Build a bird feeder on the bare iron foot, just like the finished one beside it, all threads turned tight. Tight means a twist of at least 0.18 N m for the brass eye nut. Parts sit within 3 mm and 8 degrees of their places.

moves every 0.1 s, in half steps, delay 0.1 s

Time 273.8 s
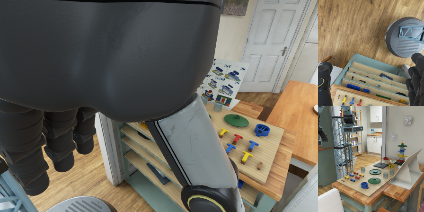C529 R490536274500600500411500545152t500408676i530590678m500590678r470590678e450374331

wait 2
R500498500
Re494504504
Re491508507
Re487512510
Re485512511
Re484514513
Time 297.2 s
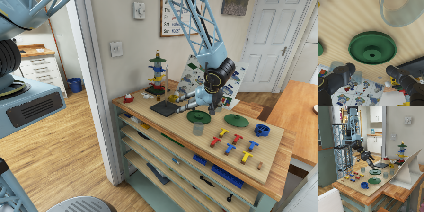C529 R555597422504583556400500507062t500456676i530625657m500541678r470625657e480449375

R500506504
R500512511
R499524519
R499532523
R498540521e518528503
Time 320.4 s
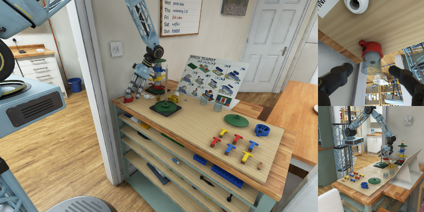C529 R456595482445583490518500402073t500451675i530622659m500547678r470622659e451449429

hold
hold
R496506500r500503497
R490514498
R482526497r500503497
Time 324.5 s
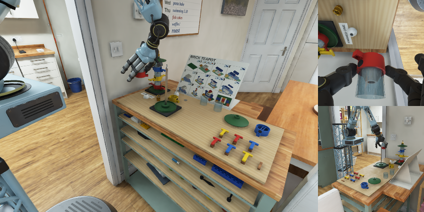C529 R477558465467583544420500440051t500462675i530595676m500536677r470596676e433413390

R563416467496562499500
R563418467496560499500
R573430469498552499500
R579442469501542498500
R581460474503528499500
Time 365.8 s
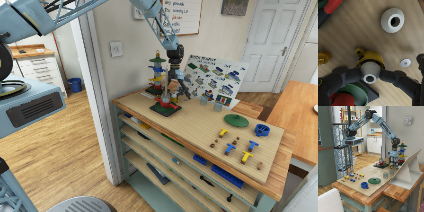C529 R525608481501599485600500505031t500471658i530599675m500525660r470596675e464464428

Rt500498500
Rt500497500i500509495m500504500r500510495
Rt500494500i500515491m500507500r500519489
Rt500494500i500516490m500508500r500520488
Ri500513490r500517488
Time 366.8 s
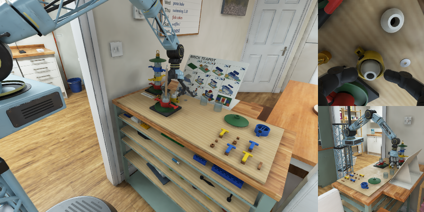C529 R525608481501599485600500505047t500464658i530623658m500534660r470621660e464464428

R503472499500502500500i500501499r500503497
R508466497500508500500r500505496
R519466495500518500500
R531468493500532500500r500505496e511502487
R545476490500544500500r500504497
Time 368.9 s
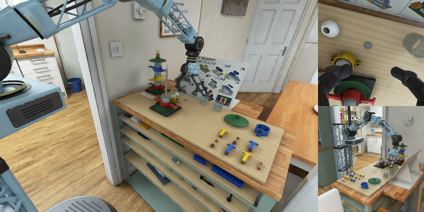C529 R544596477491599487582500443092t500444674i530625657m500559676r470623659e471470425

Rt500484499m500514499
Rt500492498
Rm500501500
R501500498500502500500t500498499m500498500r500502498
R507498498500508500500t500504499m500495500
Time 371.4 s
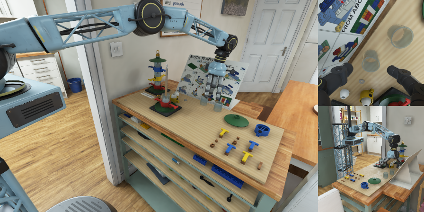C529 R577592469485599503480500402068t500452676i530625657m500543678r470622659e487499417

R490516503t500502500i500501500m500501500r500503497
R483528504t500501500i500501499m500504500
R481540505m500507501r500505496
R481546505r500505496
R486544503
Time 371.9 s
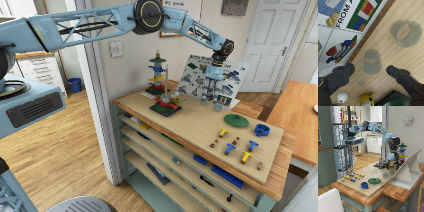C529 R574600470485599503480500402065t500455676i530624657m500543678r470623659e485498418

R491536501
R497528501
R498520499
R500512500
R500504500
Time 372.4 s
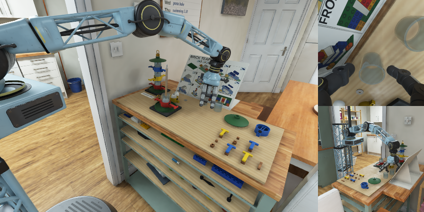C529 R572607470484599503480500402066t500455676i530625657m500543678r470623658e485500419

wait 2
Rt500501500m500499500
Rt500504500m500496500
Rt500507500m500493500
Rt500510500m500490500
Rt500504499i500499501m500494499r500501499
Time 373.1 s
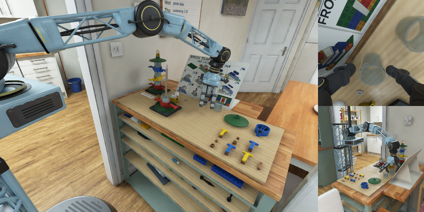C529 R572607470485599503480500402060t500457676i530625657m500540678r470623658e485500419

Rt500513497i500495504m500481495r500498501
Rt500522494i500493506m500468489r500495504
Rt500527492i500492506m500462485r500493506
Ri500492506m500464486r500494505
R500498500t500524493i500492506m500466488r500495504
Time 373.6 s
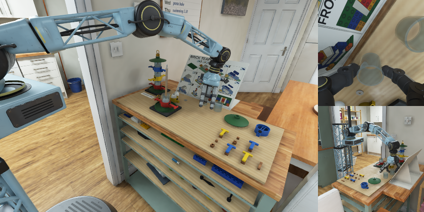C529 R572607470485599503480500402043t500465675i530617663m500531677r470614666e485500419

R500494500t500521494i500492505m500469489r500495503
R497486501t500519495i500492505m500471491
R494476500500498500500t500517496i500492505m500473492r500499501
R481464503501488498500t500516496i500492505m500475493
R467456506501476498500t500515496i500492504m500477493e482432502
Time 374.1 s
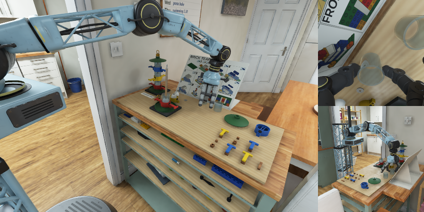C529 R572604470485599503481500402043t500466675i530605671m500532678r470605672e484495419

R445452513500462500500t500514497i500491504m500479494r500502498
R427456516500450500500t500512497m500480494
R410460520497442501500i500496502m500482495
R402462519497440501500t500511497
R399468520499440502500m500483495
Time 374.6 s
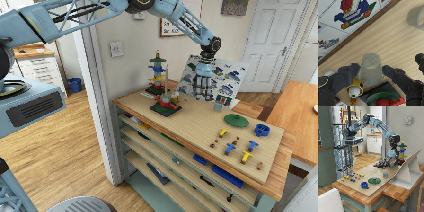C529 R555593473486599497521500402044t500465675i530595676m500532678r470602674e474472422

R401472521499440502500
R405478523499442502500
R410488527497446501500
R427504523497458501500e470470510
R446516522499470502500
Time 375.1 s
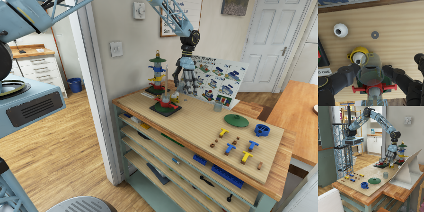C529 R532588478488599491563500423044t500465675i530594676m500532678r470602674e463458424

R469518513499482502500
R486514507
R495510502500498500500
hold
hold
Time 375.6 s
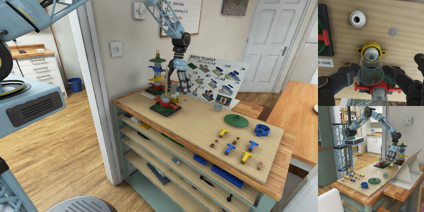C529 R524592482490599488575500434044t500465675i530594676m500532678r470602674e461457426

hold
R500500500
R500504500499500502500
R502510501497500503500
R504520501494500504500
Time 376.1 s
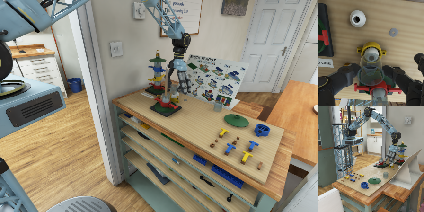C529 R524592482489599488575500433044t500465675i530594676m500532678r470602674e461457426

R503528503491500505500
R503528503493500506500
R503524503494500504500
R502518501497500503500
R499514502
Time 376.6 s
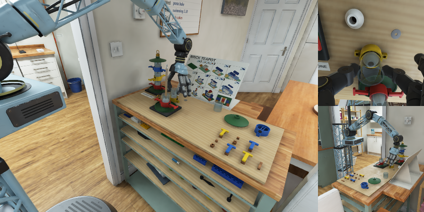C529 R525599482485597482575499433044t500465675i530594676m500532678r470602674e464467430

R502508501
R502504501501500498500
R500504500503500497500
R498504499506500496500
R497502497507500492500
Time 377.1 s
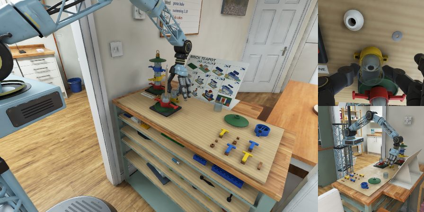C529 R525601482486598484575500433044t500465675i530594676m500532678r470602674e464467430

R495502496507500492500
R495502496507500494500
R499502497506500496500
hold
R498500499
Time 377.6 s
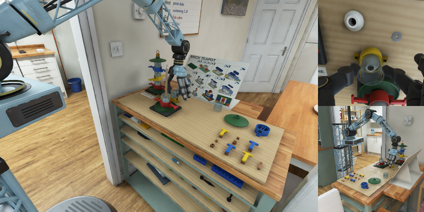C529 R525601482491599489575500433044t500465675i530594676m500532678r470602674e463462428

hold
hold
Rt500508498m500487497r500505497
Rt500503499m500495499r500502499
Rt500499500m500501500r500501500
Rr500499500
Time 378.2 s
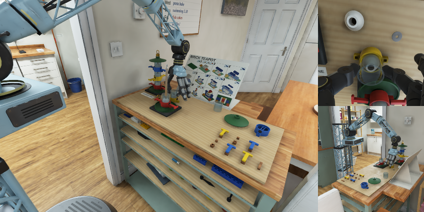C529 R525601482491599489575500433045t500464675i530594676m500533678r470603674e463462428

Rt500499500
Rt500499500m500501500r500498502
Rt500497500i500506497m500503500r500501500
Rt500493500i500513493m500508500r500509495
Rt500490500i500520489m500510500r500514491
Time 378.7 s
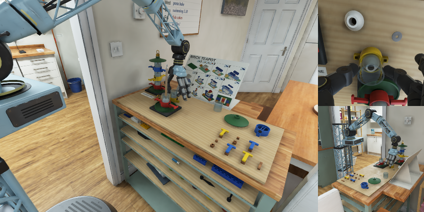C529 R525601482491599489575500433053t500461675i530600673m500537678r470604673e463462428

Rt500489500i500519488m500510500r500517487
R500500500i500515489m500507500r500512491
Ri500510492r500509493
Ri500507495r500509492
Rr500505496
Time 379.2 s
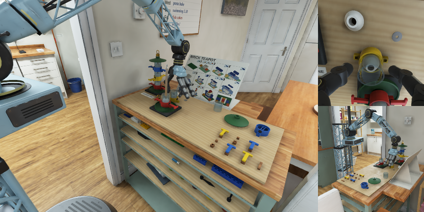C529 R525601482491599489575500433073t500451675i530622659m500547678r470619662e463462428

Rr500505496
R500502500496498505500
R501502503490496509500
R502508505481494514500r500502498
R502510505476492518500
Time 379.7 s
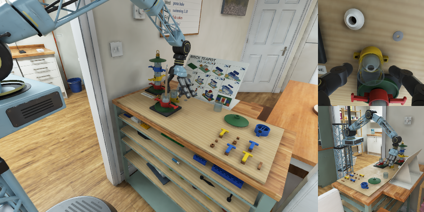C529 R525602482485597482576500435074t500450675i530624657m500547678r470623659e464468431

R502518505471490523500
R504522506471488525500
R502524505474490522500
R500522504476492516500
R499516502482494512500
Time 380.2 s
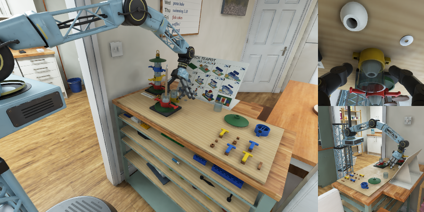C529 R525606483472588461581500441074t500450675i530624657m500547678r470623659e468490439

R499514502488496508500
R500508500494498504500r500503497
hold
hold
Rt500501500m500499500r500502498
Rt500505500m500495500
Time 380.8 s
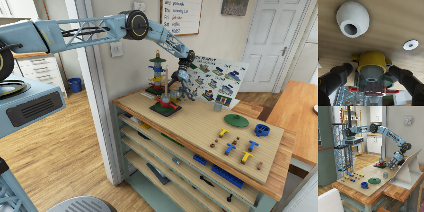C529 R525608483469583454582500443074t500450675i530624657m500547678r470622659e469505442

Rt500508500m500492500
Rt500511500m500490500
Rt500501500m500498500
Rt500509499i500498502m500486498r500501499
Rt500519496i500495505m500472492r500498502
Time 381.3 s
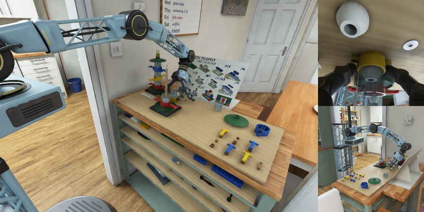C529 R525608483469583454582500443056t500459675i530624658m500538678r470621660e469505442

Rt500528492i500492506m500460485r500494505
Ri500492506r500492506
R500496500t500528492i500492506m500461485r500492506
R500492500t500527492i500492505r500493505
R500480500500498500500i500492505m500461486r500493505
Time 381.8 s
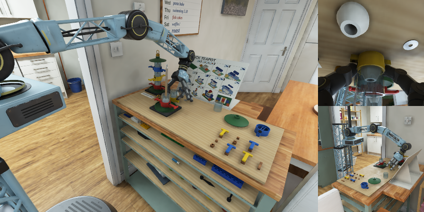C529 R525608483469583454582500443050t500462675i530613666m500535677r470612667e469505442

R499468497500494500500i500492505m500462486
R497446492503486499500t500526493i500492505r500497502
R494430487503476499500t500525493i500492505r500500499
R492412482503466497500i500492504m500463487r500501499e472388489
R491410479505458498500r500499501
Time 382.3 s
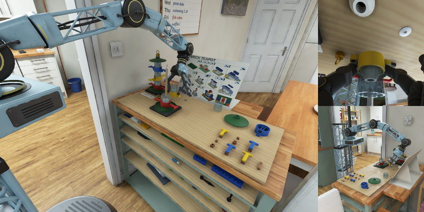C529 R525596481475584452589500454050t500462675i530601674m500535677r470606671e467492441

R490404477505452498500i500496502r500494503
R488402476505450498500i500497501r500496502
R488400476504450500500
R489398474504450500500r500497501
R490398472504448500500
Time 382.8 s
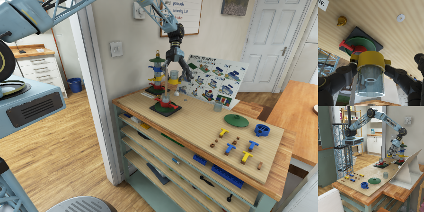C529 R523571475498587450600500496050t500462675i530595676m500535677r470603673e455461435

R484396476502446501500t500524493m500464487r500496502e446394446
R480394481496444499500r500495502e443404447
R474396483491442496500
R468404483487442495500
R464420471487442495500
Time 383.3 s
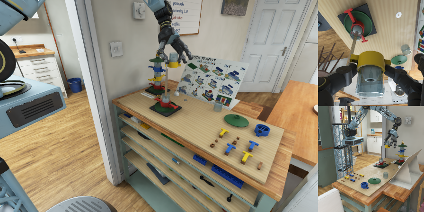C529 R517543469526585455587499549050t500462675i530594676m500535677r470595676e436429419

R463438457491444494500e437420426
R465458441495448496500e442424413
R469474436498456499500
R479488451499468502500
R488494471499480502500
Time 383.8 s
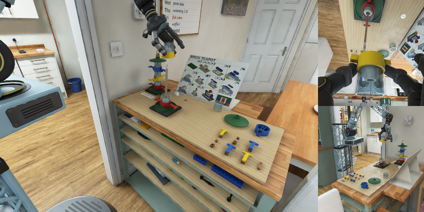C529 R510532456546583467558500581050t500462675i530595676m500535677r470595676e421412400

R494498487
R498500493499498502500
hold
hold
hold
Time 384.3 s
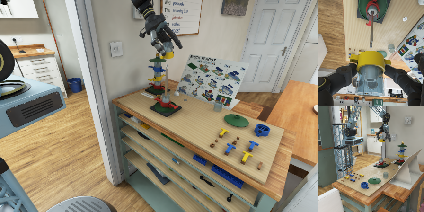C529 R509532454547583469555500584050t500462675i530595676m500535677r470595676e420410398

hold
R500506500
R498516499
R499530497502498501500
R499538497
R501540498
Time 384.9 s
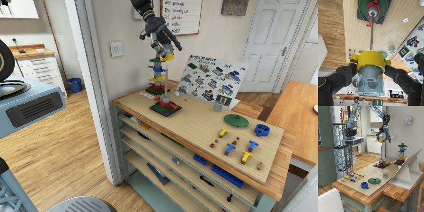C529 R509537454546583470554500584050t500462675i530595676m500535677r470595676e421412399

R500536500
R500528500
R498520499
R500516500
R500514500
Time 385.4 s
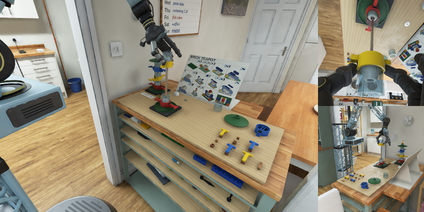C529 R509545453546583470554500584050t500462675i530595676m500535677r470595676e424414402

R500510500
R498506499
hold
hold
hold
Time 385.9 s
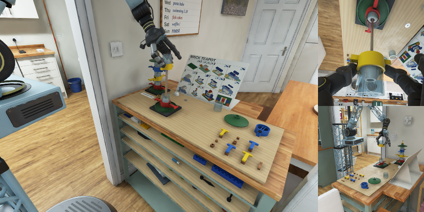C529 R509547453547583470554500584050t500462675i530595676m500535677r470595676e424414403

R500504500
R500510500
R500520500
R500526500
R500534500501500498500
R500544500
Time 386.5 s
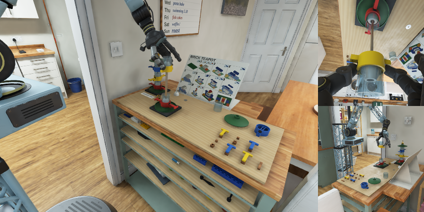C529 R509550453546583470554500584050t500462675i530595676m500535677r470595676e425416405

R500564500e528526528
R500580500498500499500
R500590500
R499590502499498497500
R497578501
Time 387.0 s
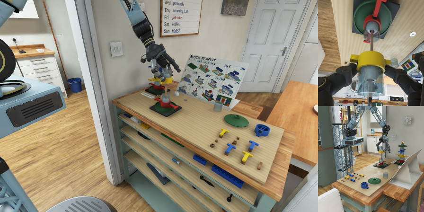C529 R509570454547582469555500584050t500462675i530595676m500535677r470595676e433425416

R500564500501500498500
R500544500501500498500
R500530500
R497516501499500497500e506512511
R499510502497500497500
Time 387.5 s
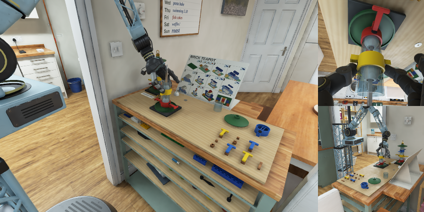C529 R509583454549581469554500584050t500462675i530595676m500535677r470595676e435431423

R500506500498500495500
R500502500498500495500
R500502500
R500504500
R500506500503500503500
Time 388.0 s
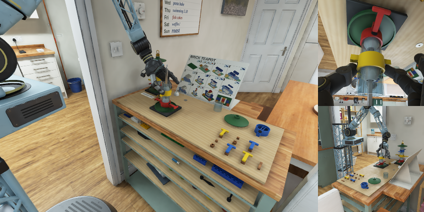C529 R509584454551579467554499584050t500462675i530595676m500535677r470595676e435433425

R502506501503500508500
R503508499505500509500
R503508499506500507500
hold
Rt500525493m500462487
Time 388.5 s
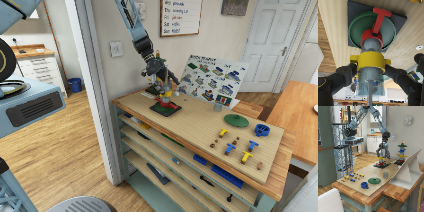C529 R509584453547583469554500584050t500462675i530595676m500535677r470595676e437432422

hold
hold
R499506502502500501500
R499504502503500503500t500524493m500463487
R500500500504500506500m500464487
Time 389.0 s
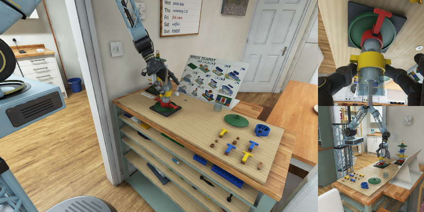C529 R509584453547583469554500584050t500462675i530595676m500535677r470595676e437432422

R502498501504500506500t500523494
R502496501504500506500
R500496500502500505500m500463487
R500496500
R500498500501500503500
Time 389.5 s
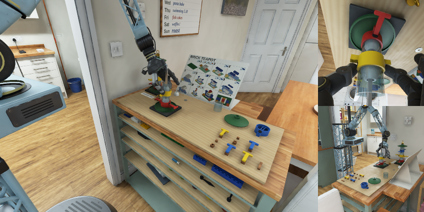C529 R509584453542586471554501584050t500462675i530595676m500535677r470595676e439431418

hold
R500502500
R500504500501500498500
R500506500500500496500
R500504500498500495500
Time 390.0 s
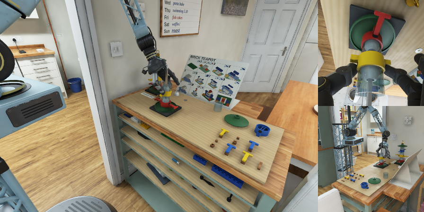C529 R509584453542586472554501584050t500462675i530595676m500535677r470595676e439431419

R499504502497500492500m500464488
R499504502497500492500
R497504501498500493500
R500502500
hold
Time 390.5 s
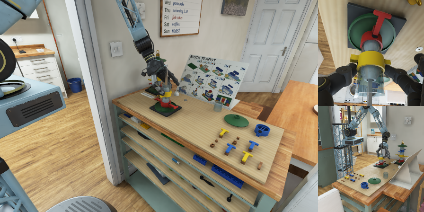C529 R509585454546583470554500584050t500462675i530595676m500535677r470595676e437432422

Rt500523494m500466488
hold
Rt500517496m500474492
Rt500506499m500491498
Rt500499500m500500501
Rm500501500
hold
Rt500499500m500500499
Rt500498500m500502500
Rt500493500i500510495m500508500r500510495
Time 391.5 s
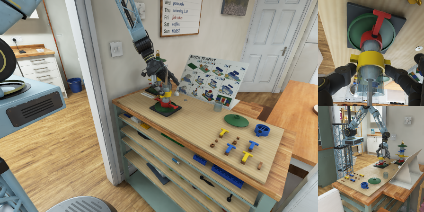C529 R509585454547583470554499584055t500459675i530595676m500537678r470595676e437432422

Rt500492500i500519489r500517491
Rt500495500i500520488m500507500r500517490
Rt500499500i500518488r500516489
Ri500513491m500501500r500514490
Ri500508494m500499500r500510492
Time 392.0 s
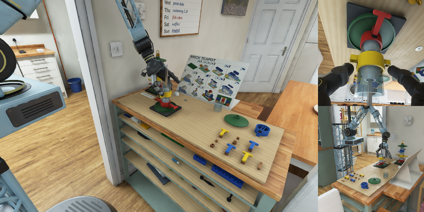C529 R509585454547583470554499584070t500453675i530616664m500545678r470614666e437432422

R497496501i500504497r500506495
R491492505
R480486512
R472482517i500501499
R466480521
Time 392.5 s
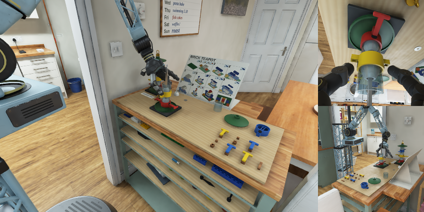C529 R507583455547583470554499584069t500453675i530623658m500545678r470624657e435430422

R465480523
R471484519i500502498
R480490513
R491496505
hold
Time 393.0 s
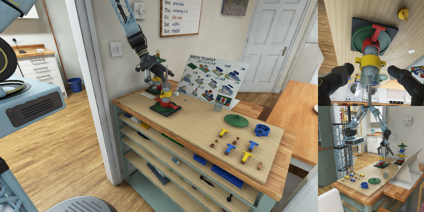C529 R500580459547583470554499584069t500453675i530623659m500545678r470625657e431428422

hold
R505494509499506502500t500502500i500502498m500498500
R512484518503514503500t500505500m500495500
R525472536506526507500t500508500m500492500e530512490
R535458548510538508500t500511500m500490500
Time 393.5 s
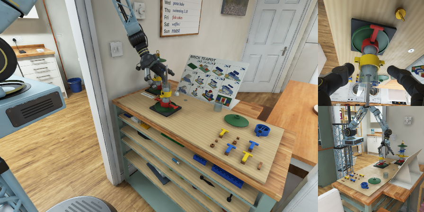C529 R501577462544584468560499580063t500456675i530622660m500542678r470624657e434429422

R546450557513548510500t500512500m500489500
R551448557513552510500t500512500m500489500
R559458536512548507500t500511500m500489500
R567472509509540504500t500506499i500502498m500491498r500498502
R577490475504532500500t500500501i500503497m500500501r500500499
